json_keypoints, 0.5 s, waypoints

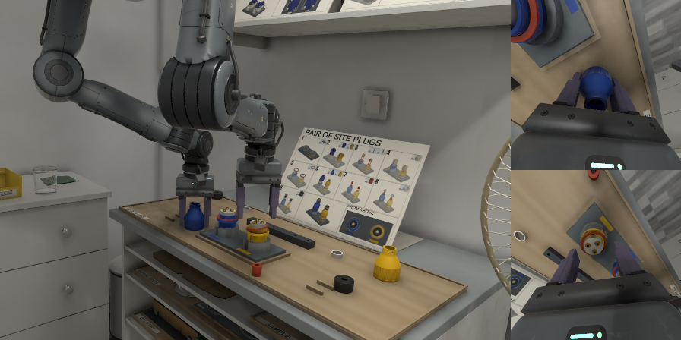R 269 -105 106, 0 0 -100, -85 52 0, 65. L 253 113 28, 0 0 -100, -79 62 0, 53. Base. Camera -390 -792 398, 67 71 -20, 73 -68 6
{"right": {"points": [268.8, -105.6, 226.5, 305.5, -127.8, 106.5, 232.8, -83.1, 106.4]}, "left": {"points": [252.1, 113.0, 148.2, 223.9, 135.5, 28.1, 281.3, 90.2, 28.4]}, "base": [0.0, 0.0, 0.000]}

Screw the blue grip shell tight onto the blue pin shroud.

{"right": {"points": [268.3, -111.9, 229.1, 311.3, -112.0, 109.2, 226.0, -111.6, 108.9]}, "left": {"points": [252.2, 112.8, 148.5, 227.9, 132.2, 28.3, 277.5, 93.2, 28.6]}, "base": [-0.2, 0.3, 0.000]}
